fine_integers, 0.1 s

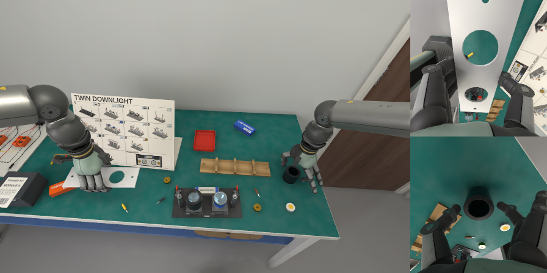R 554 -354 854, 0 0 -100, -77 -64 0, 69, tips 0 -44 145, 23 100 132, 0 43 147, -23 101 130. L 459 329 963, -1 0 -100, 100 0 -1, 48, tips 0 37 144, 23 -28 146, 0 -28 146, -23 -29 147. Base. Head 0 48. Camera 135 0 1531, 67 0 -75, 0 -100 0
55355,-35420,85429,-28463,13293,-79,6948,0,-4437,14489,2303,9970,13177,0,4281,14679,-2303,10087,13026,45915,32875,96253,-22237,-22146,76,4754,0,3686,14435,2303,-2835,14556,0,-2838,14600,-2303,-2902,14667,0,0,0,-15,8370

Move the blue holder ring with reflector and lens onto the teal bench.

55272,-35315,87438,-28459,13293,-77,7025,0,-4479,14488,2303,10303,12943,0,4260,14675,-2303,10221,12895,45893,32863,96311,-22237,-22145,75,3288,0,2692,14299,2303,-2270,14469,0,-2178,14502,-2303,-2338,14534,3,-4,-2,-29,8365
